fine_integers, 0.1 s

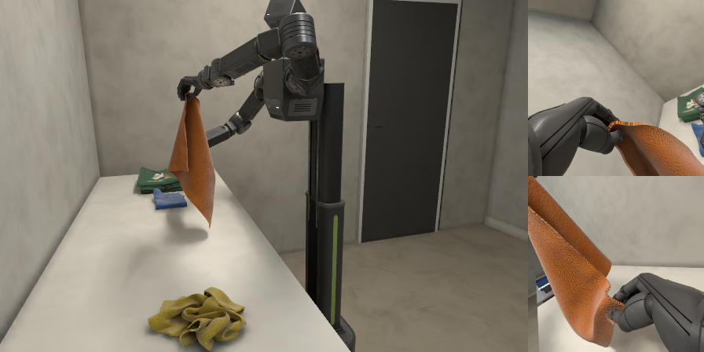R 438 -79 1040, -36 81 -47, 91 41 0, 0, tips 12 38 102, 17 50 105, 3 49 105, -11 44 102, -23 46 92. L 475 92 1330, 35 -49 -80, -47 65 -60, 0, tips 15 -40 102, 18 -52 106, 5 -47 105, -10 -42 102, -23 -44 92. Base. Camera 587 1440 1372, -27 -93 -24, -96 28 -2
43844,-7903,104016,-11608,-17909,-7051,0,1224,3805,10215,1735,4999,10526,262,4911,10465,-1059,4362,10216,-2349,4578,9179,47476,9206,133032,-8721,26786,-8905,0,1486,-4022,10182,1846,-5169,10645,488,-4680,10505,-1031,-4168,10223,-2276,-4360,9167,0,0,0

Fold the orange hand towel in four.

43386,-10331,106208,-12667,-18795,-6803,0,1844,6961,8025,1645,2777,9428,426,3803,9957,-1060,4355,10217,-2341,4607,9179,46625,11123,131009,-10992,26697,-8091,0,1833,-7061,7995,1658,-2515,9398,442,-3572,9892,-1031,-4163,10224,-2271,-4357,9168,13,24,1
